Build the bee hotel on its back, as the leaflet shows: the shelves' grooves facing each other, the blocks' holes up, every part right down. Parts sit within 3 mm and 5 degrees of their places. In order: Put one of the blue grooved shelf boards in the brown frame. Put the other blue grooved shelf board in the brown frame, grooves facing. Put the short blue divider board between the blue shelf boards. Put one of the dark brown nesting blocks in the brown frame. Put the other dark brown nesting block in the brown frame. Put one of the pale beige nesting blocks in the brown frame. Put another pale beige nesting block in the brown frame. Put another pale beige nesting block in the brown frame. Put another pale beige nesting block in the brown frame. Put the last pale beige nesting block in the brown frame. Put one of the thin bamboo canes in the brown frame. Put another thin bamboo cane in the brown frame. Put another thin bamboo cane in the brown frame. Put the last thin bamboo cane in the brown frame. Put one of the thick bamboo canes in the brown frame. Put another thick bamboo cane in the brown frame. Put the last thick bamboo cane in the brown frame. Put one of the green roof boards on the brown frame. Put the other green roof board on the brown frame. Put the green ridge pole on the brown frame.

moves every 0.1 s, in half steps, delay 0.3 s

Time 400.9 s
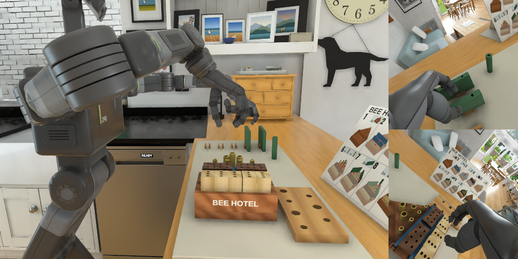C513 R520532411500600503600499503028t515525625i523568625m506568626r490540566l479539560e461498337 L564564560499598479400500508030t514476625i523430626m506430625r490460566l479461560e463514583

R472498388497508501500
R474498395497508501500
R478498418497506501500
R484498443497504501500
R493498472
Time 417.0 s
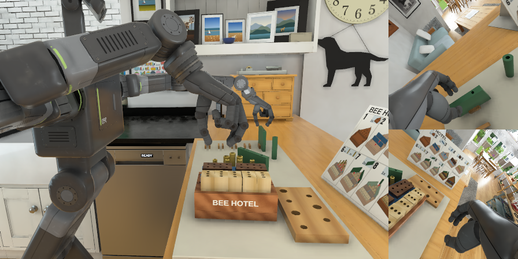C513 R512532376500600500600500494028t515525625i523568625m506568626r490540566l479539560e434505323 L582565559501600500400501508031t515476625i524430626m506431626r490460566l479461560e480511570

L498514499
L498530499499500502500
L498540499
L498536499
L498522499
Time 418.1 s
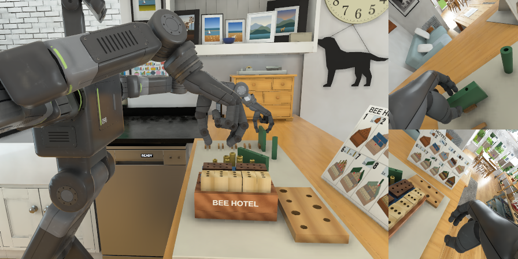C513 R512532376500600500600500494028t515525625i523568625m506568626r490540566l479539560e434505323 L582573559500600499400500508031t515476625i524430626m506431626r490460566l479461560e481515569

Lt500493499i499509499m500512496
Lt500489498i499509500m500515495
Lt501484496i499509499m501516493
Lt501477493i499510498m501516492
Lt502471489i499513496m502516491
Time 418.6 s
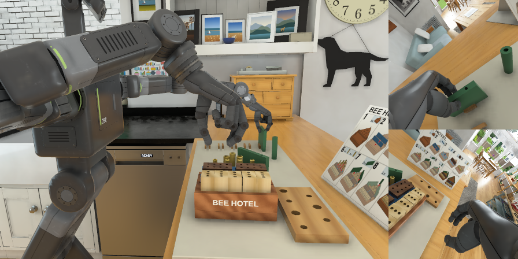C513 R512532376500600500600500494028t515525625i523568625m506568626r490540566l479539560e434505323 L582573559500600499400500508010t516466626i521441627m504442626r490460566l479461560e481515569

Lt501469488
Lt501468487
hold
hold
L498480499e497484501
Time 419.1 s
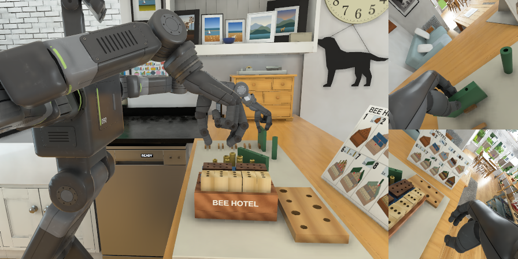C513 R512532376500600500600500494028t515525625i523568625m506568626r490540566l479539560e434505323 L582573559500600499400500508008t516465626i521442627m505443626r490460566l479461560e481515569

L496458499
L494422494
L485402482500504500500
L469400455500510500500
L453414428500516500500
L441432409500520500500e471466522
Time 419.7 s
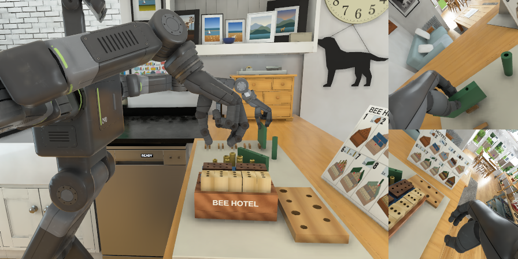C513 R512532376499600500600501494028t515525625i523568625m506568626r490540566l479539560e434505323 L581564558500600499400500508008t516465626i521442627m505442626r490460566l479461560e479509570

L437442403500522500500e472468518
L434456400500522500500
L433466397500524500500
L431476395499524502500
L430484392499524502500
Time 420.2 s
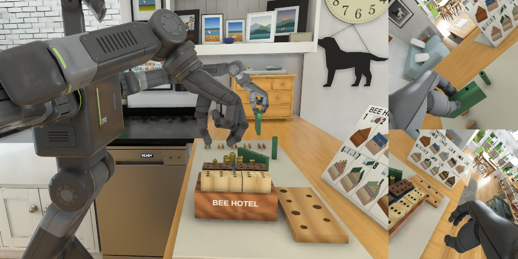C513 R512532376500600500600500494028t515525625i523568625m506568626r490540566l479539560e434506323 L570546540500600500403500522008t516465626i521442627m505442626r490460566l479461560e473502575

L429492394499524502500e501488496
L430494392500524500500e505486493
L430498392498524499500e510488489
L430498392497524501500e517488483
L431498395499524502500e521484478
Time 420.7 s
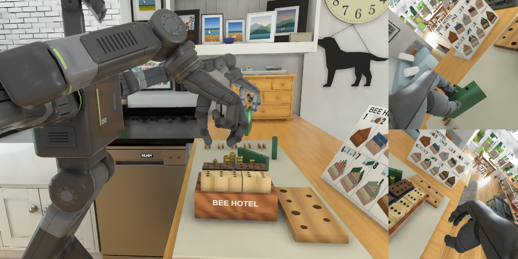C513 R512532376500600500600500494028t515525625i523568625m506568626r490540566l479539560e434505323 L552542512500600500410500543008t516465626i521441627m505442626r490460566l479461560e472499575

L429496394499524502500
L429498396500524500500
L429498396498524499500
L429498394500524500500
L431498395499524502500e538476446
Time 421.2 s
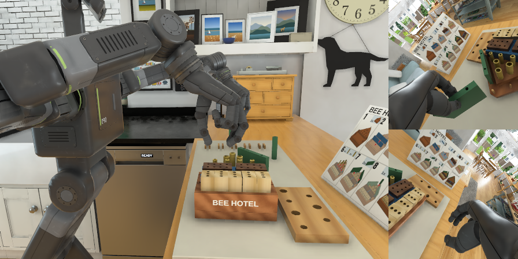C513 R512532376499600500600500494028t515525625i523568625m506568626r490540566l479539560e434505323 L537542488500600500419500558008t516465626i521441627m505442626r490460566l479461560e477496569

L434498398499524502500
L438498406497522501500
L450498427498516499500
L464498453498512499500
L480496478
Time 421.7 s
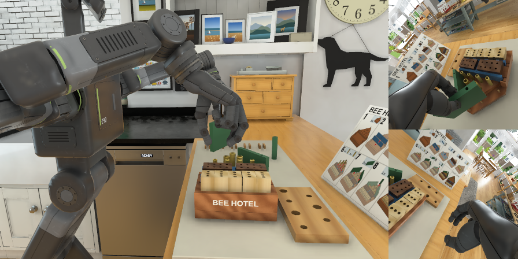C513 R512532376500600500600500494028t515525625i523568625m506568626r490540566l479539560e434505323 L521542463499600500432500573008t516465626i521441627m505442626r490460566l479461560e486491556

hold
hold
hold
hold
hold
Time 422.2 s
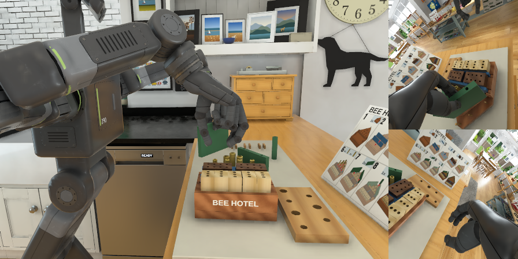C513 R512532376500600500600500494028t515525625i523568625m506568626r490540566l479539560e434505323 L515542454500600499437500578008t516465626i521441627m505442626r490460566l479461560e489491552

hold
hold
L499498504
hold
hold
L499498504
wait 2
L497502503499496502500
L499506504497492503500
L499524504496490505500
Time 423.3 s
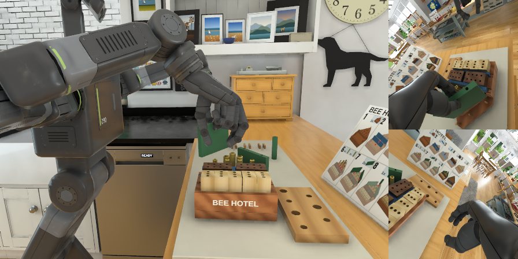C513 R512532376500600500600500494028t515525625i523568625m506568626r490540566l479539560e434505323 L515542454500600499437500578008t516465626i521441627m505442626r490460566l479461560e489491552

L501540504497492503500e504514501
L499554504497494501500
L499556502
L497548501
L497536503
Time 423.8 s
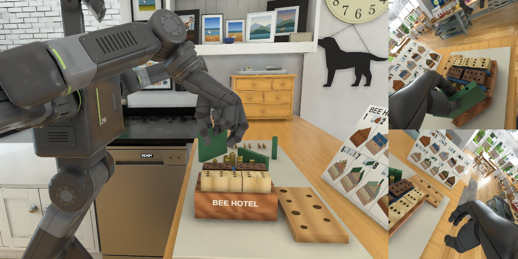C513 R512532376500600500600500494028t515525625i523568625m506568626r490540566l479539560e434505323 L515549455497600497432500574008t516465626i521441627m505442626r490460566l479461560e489494553

L497516503
hold
L499498502
hold
hold
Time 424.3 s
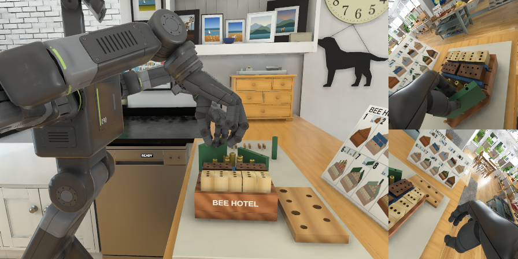C513 R512532376500600500600500494028t515525625i523568625m506568626r490540566l479539560e434505323 L515557454497600497432501573008t516465626i521441627m505442626r490460566l479461560e491498552

hold
L497498501
L497502501499502502500
L497504501
L499504504
L499504504498500499500
hold
L497502503
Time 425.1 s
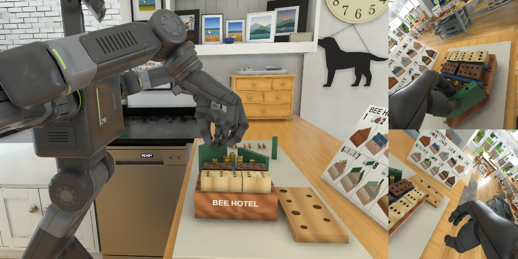C513 R512532376500600500600500494028t515525625i523568625m506568626r490540566l479539560e434505323 L515558454496600496433500574008t516465626i521441627m505442626r490460566l479461560e491499552

hold
L497502501
hold
L499504502
L499506504
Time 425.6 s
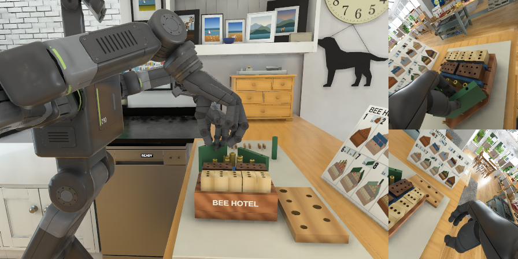C513 R512532376500600500600500494028t515525625i523568625m506568626r490540566l479539560e434505323 L515559454497600496433501574008t516465626i521441627m505442626r490460566l479461560e491500553

L499510504
L497510501
L497510501
L497510501
L499510504
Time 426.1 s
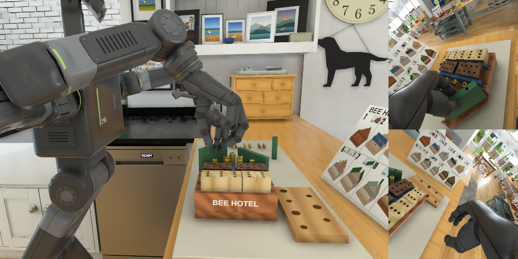C513 R512532376500600500600500494028t515525625i523568625m506568626r490540566l479539560e434505323 L515561454497600496433501574008t516465626i521441627m505442626r490460566l479461560e491501553

L499510504
L499510502
L497510501
L497510501
L497508501e501498496
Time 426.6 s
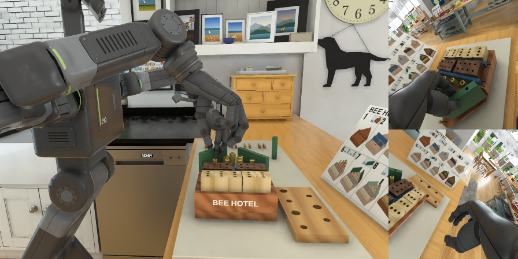C513 R512532376500600500600500494028t515525625i523568625m506568626r490540566l479539560e434505323 L515564454496600496433501574008t516465626i521441627m505442626r490460566l479461560e492503553

L497506501
hold
hold
hold
L499500504t497495498i499510497m500512494
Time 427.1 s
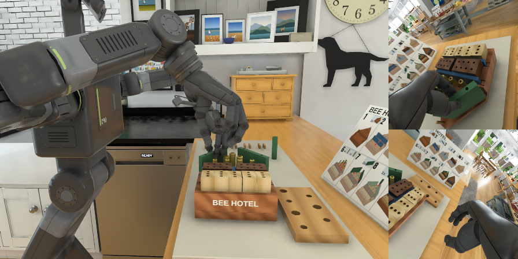C513 R512532376500600500600500494028t515525625i523568625m506568626r490540566l479539560e434505323 L515566454497600496433501574008t516465626i521441627m505442626r490460566l479461560e492503552

Lt499499499i500503499m500504498
Lt500500499i500499500m500499500
Lt500498500i500496501m500497501
Lt500499500m500496501
Lt500501500i499497500m500497500
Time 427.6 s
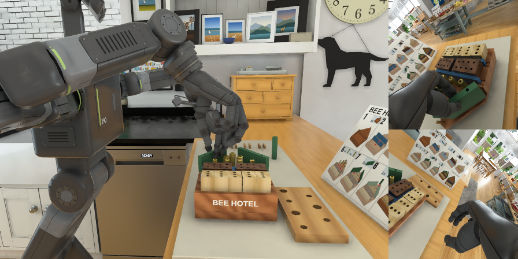C513 R512532375500600500600500494028t515525625i523568625m506568626r490540566l479539560e434505323 L515566454497600496433501574011t516469626i521442627m505443626r490460566l479461560e492503552

Lt500504499i499493499m500494499
L497494501t500506499i501492499m500491499
L497480501t499504499i503495499m501494500
L499464502i503500499m501496500
L499456502i502502499m501500500
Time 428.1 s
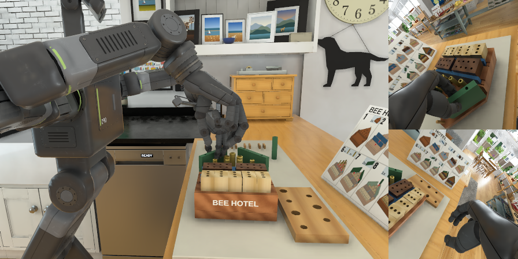C513 R512532376500600500600500494028t515525625i523568625m506568626r490540566l479539560e434505323 L515567454496600496433501574021t516471625i520434627m505436625r490460566l479461560e492503552

L499458502t500499500m500502500
L497472501m500502500
hold
hold
hold
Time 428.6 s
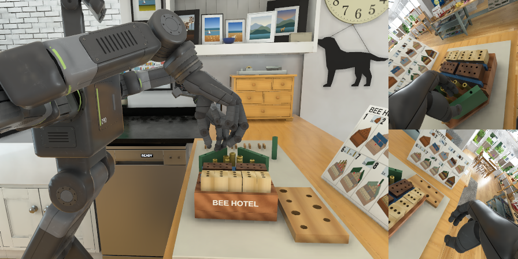C513 R512532376500600500600500494028t515525625i523568625m506568626r490540566l479539560e434505323 L515558454497600496433501574023t515472625i523435626m506434626r490460566l479461560e491499553

L512500515500496500500t500504500i501496500m500496500
L526498528500492500500t500508500i501492500m500493500
L548498549501484498500m500493500
L564498563503480499500e480498531
L579500577503474499500
L584498581501474498500
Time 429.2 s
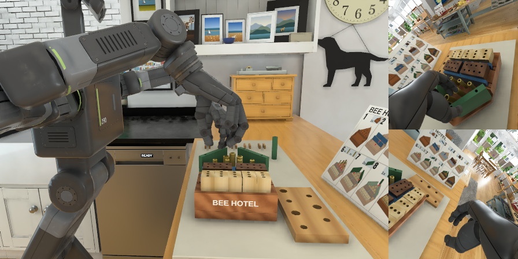C513 R512532375500600500600500494028t515525625i523568625m506568626r490540566l479539560e434505323 L521558460497600496428501569037t515479625i524427626m506427626r490460566l479461560e489500556

L584498581501474498500
L584498581503474499500
L586498582503472499500
L586498582503472499500e492500510
L586498582501472498500e496500505
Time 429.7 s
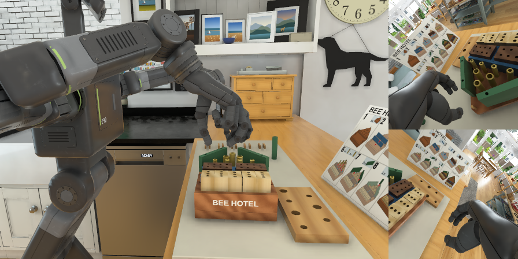C513 R512532376500600500600500494028t515525625i523568625m506568626r490540566l479539560e434505323 L540558477498600497416500554038t515480625i524427626m506427626r490460566l479461560e485501562

L584496581501474498500
L584500581503474499500
L584502579503474499500
L584506579503472497500
L583510576503472497500e516506478
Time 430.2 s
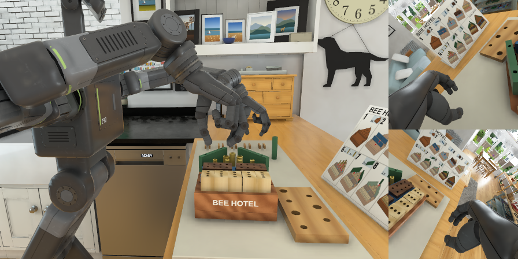C513 R512532376500600500600500494028t515525625i523568625m506568626r490540566l479539560e434505323 L563559499499600498405500531038t515480625i524427626m506427626r490460566l479461560e484502563

L578514572503474499500
L571516568503478499500
L550522550501484498500
L530522530501490498500
L510516512
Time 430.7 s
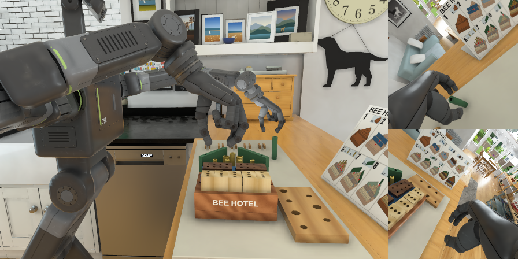C513 R512532376500600500600500494028t515525625i523568625m506568626r490540566l479539560e434505323 L582562516500600500401500511038t515480625i524427626m506427626r490460566l479461560e489505558

hold
hold
hold
hold
hold
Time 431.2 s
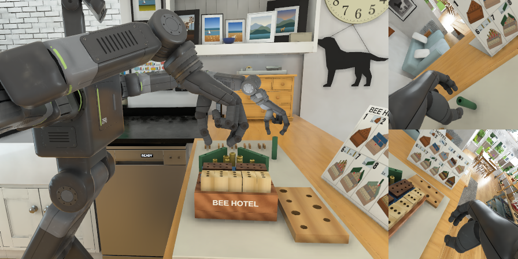C513 R512532376500600500600500494028t515525625i523568625m506568626r490540566l479539560e434505323 L585565519500600500400500508038t515480625i524427626m506427626r490460566l479461560e490508556

hold
L498496499
L499496497
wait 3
L496514501
L496530499500498500500
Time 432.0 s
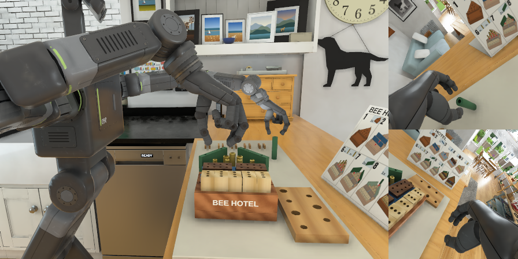C513 R512532376500600500600500494028t515525625i523568625m506568626r490540566l479539560e434505323 L585565518500600500400500508038t515480625i524427626m506427626r490460566l479461560e490507556

L496540499
L498534499
L497520501
L497508501
hold
hold
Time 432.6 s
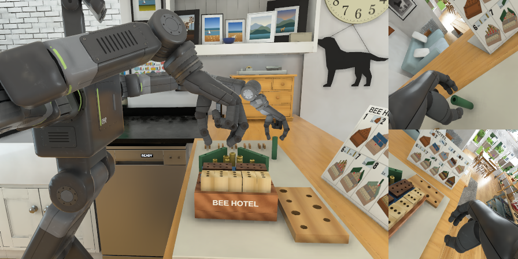C513 R512532376500600500600500494028t515525625i523568625m506568626r490540566l479539560e434505323 L585572518500600500400500507038t515480625i524427626m506427626r490460566l479461560e491511555

Lt501490500i497506500m498507500
Lt501488499i497510500m498511500
Li498510500m498512500
Lt500495500i499509500m499508500
Lt500498500i500505499
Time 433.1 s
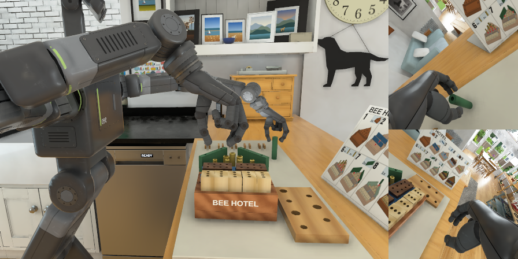C513 R512532376500600500600500494028t515525625i523568625m506568626r490540566l479539560e434505323 L585573518500600500400500507026t516473625i522432626m505432626r490460566l479461560e491511555

Lt500497500i500504499m500505499
Lt500494499i500505498m501505498
Lt500492498i499506498m501506497
Lt500490498i499507499
Lt500488497i499507499m500505497
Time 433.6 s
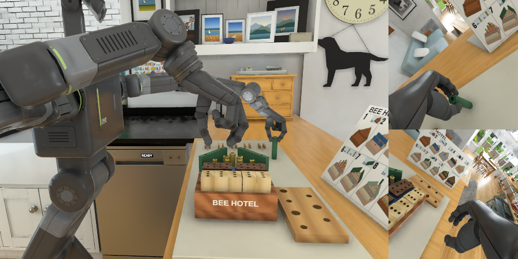C513 R512532376500600500600500494028t515525625i523568625m506568626r490540566l479539560e434505323 L585573518500600500400500507015t516470625i521439625m504440626r490460566l479461560e491511555

Lt500486496
hold
hold
L497480501
L497458501e498474499
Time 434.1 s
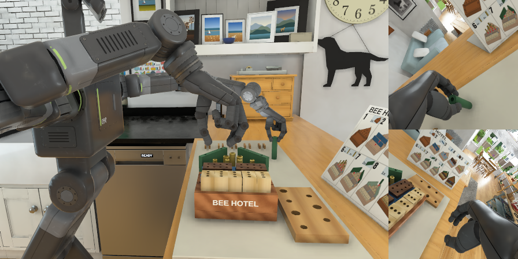C513 R512532376500600500600500494028t515525625i523568625m506568626r490540566l479539560e434505323 L585573518500600500400500507013t516469625i521441626m504440625r490460566l479461560e491511555

L497426501
L492408497
L472410477
L446432455500502500500
L424462435
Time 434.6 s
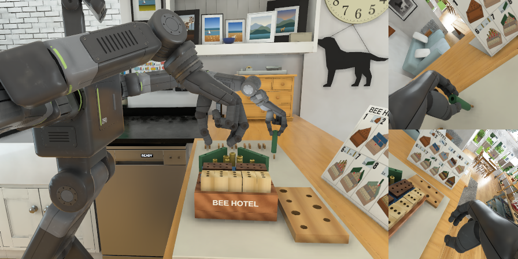C513 R512532376500600500600500494028t515525625i523568625m506568626r490540566l479539560e434505323 L584559518500600500400500507013t516469625i521440626m504440625r490460566l479461560e490505556

L412484426500502500500e481474519
L406496420e485476512
L407498422500502500500e492480504
L407498420e497480497
L407500420499502502500
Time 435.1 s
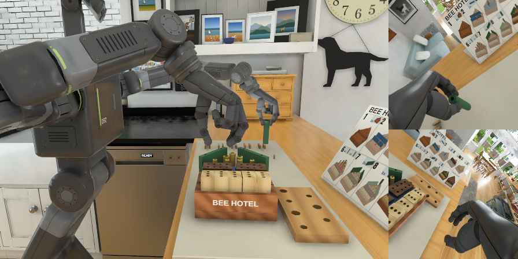C513 R512532376500600500600500494028t515525625i523568625m506568626r490540566l479539560e434505323 L568552503501600500400501508013t516469625i521440626m504440625r490460566l479461560e486498560

L406500420499502502500
L407498422499504502500
L412498426
L420498433
L438502448e514482467
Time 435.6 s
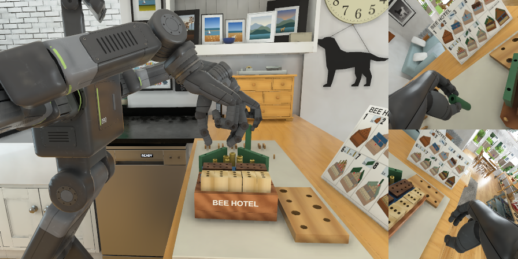C513 R512532376499600500600501494028t515525625i523568625m506568626r490540566l479539560e434505323 L543552482501600500401501510013t516469625i521440626m504440625r490460566l479461560e486494558

L457506466e511488476
L478504486
L491500497
hold
L499498502500502500500
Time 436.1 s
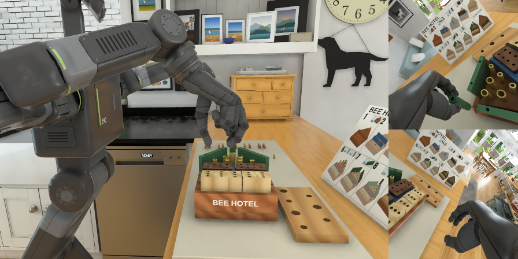C513 R512532375500600500600500494028t515525625i523568625m506568626r490540566l479539560e434505323 L532553472500600500401501511013t516469625i521440626m504440625r490460566l479461560e489491552

L499498502
hold
hold
hold
hold
L499498504
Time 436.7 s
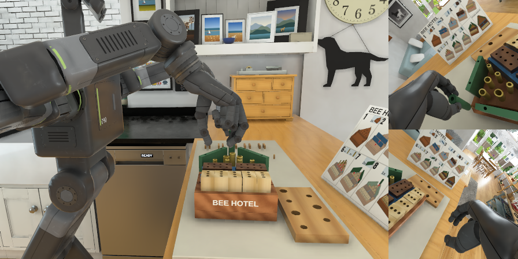C513 R512532376500600500600500494028t515525625i523568625m506568626r490540566l479539560e434505323 L533553472500600500401500512013t516469625i521440626m504440625r490460566l479461560e489491552

hold
hold
L497498503
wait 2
L499498504496500501500
L499500504487500500500
L497504503485500499500
L497508503
L497510503
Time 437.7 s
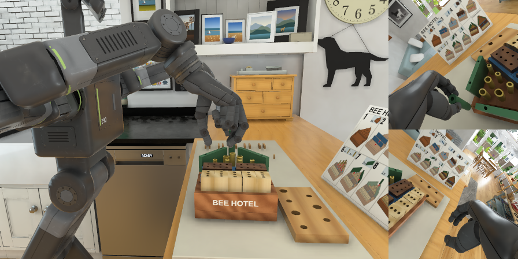C513 R512532375500600500600500494028t515525625i523568625m506568626r490540566l479539560e434505323 L532553472500600497401501512013t516469625i521440626m504440625r490460566l479461560e489492553

L499508502
L499506502
hold
L497502501
hold
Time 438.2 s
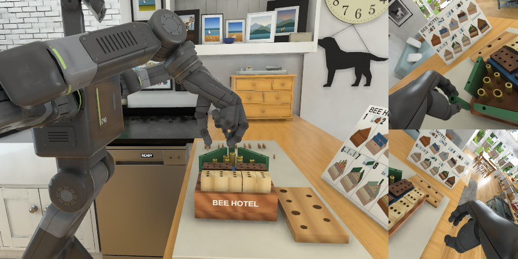C513 R512532376500600500600500494028t515525625i523568625m506568626r490540566l479539560e434505323 L532556472501600493401501512013t516469625i521440626m504440625r490460566l479461560e488495555

L497502503
hold
L497502501
L497502501
L499502502
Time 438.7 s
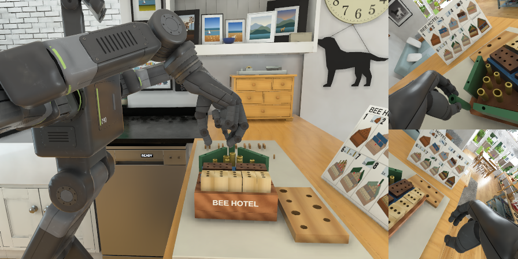C513 R512532376500600500600500494028t515525625i523568625m506568626r490540566l479539560e434505323 L532556472501600493401501511013t516469625i521440626m504440625r490460566l479461560e488495555

L499502502
L499504502
L497506501
L497510503
L497510503
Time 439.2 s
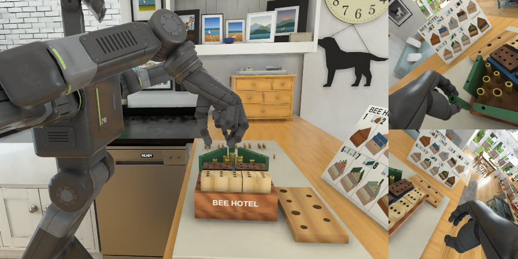C513 R512532376500600500600500494028t515525625i523568625m506568626r490540566l479539560e434505323 L532557472501600493401501512013t516469625i521440626m504440625r490460566l479461560e489496555

L497512503
L499510502
L499510502
L497510501
L497512501
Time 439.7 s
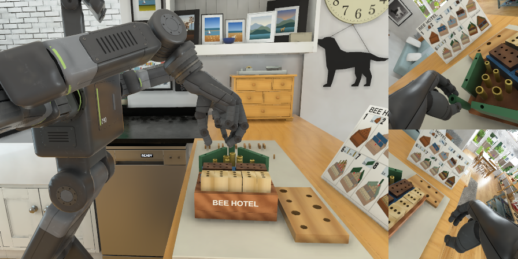C513 R512532376500600500600500494028t515525625i523568625m506568626r490540566l479539560e434505323 L532561472501600493401501511013t516469625i521440626m504440625r490460566l479461560e489497555

L497512501
L499510502
L497510501
L497512503
L497512503e501500498
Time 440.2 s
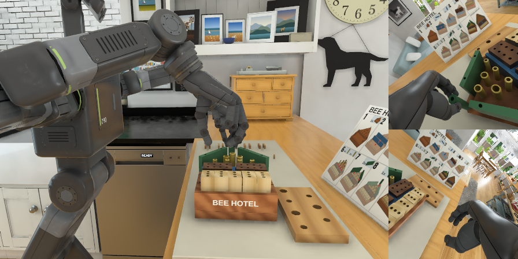C513 R512532376500600500600500494028t515525625i523568625m506568626r490540566l479539560e434505323 L532564472501600493401501512013t516469625i521440626m504440625r490460566l479461560e490499555

L499510504
hold
hold
L497498501
hold
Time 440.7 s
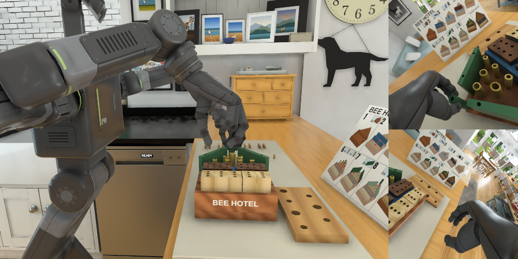C513 R512532376500600500600500494028t515525625i523568625m506568626r490540566l479539560e434505323 L532566472501600493401501512013t516469625i521440626m504440625r490460566l479461560e490500554

Lt499499499i500500499m500500501
Lt499499500m500501500
L499496502t501500500i500500501m500500499
Lt501500500i500499500m500499499
Lt501501500m500498500
Lt500502499i499498499m500498500
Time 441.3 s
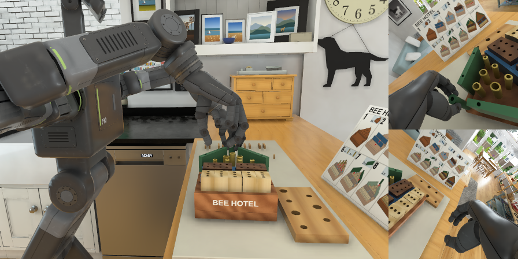C513 R512532376500600500600500494028t515525625i523568625m506568626r490540566l479539560e434505323 L532566472501600493401501511016t515470625i521439626m504439625r490460566l479461560e490500554

Lt500504500i499495500m500496500
Lt499508500i501489500m501490500
Lt499510500i502487500m501488500
L497484501i503491499m502491500
L497468503
